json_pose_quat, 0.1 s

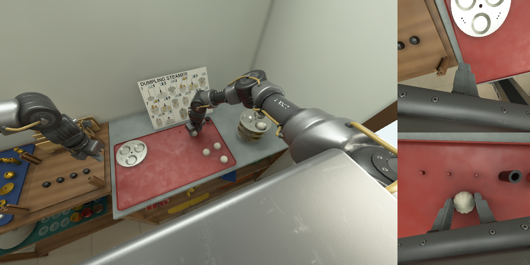R 612 -192 26, 20 5 -98, 26 -97 0, 40. L 521 267 187, 0 0 -100, -50 -87 0, 0. Base. Head -22 54. Camera 118 -27 745, 54 -22 -81, -37 -93 0
{"right": {"position": [0.612, -0.192, 0.026], "rotation": [0.014, -0.986, -0.129, -0.103], "gripper": 0.040}, "left": {"position": [0.521, 0.267, 0.187], "rotation": [0.002, 0.966, -0.259, -0.001], "gripper": 0.000}, "base": [0.000, 0.000, 0.000], "head": [-0.382, 0.948]}

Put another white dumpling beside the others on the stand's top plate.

{"right": {"position": [0.611, -0.192, 0.041], "gripper": 0.035}, "head": [-0.383, 0.948]}
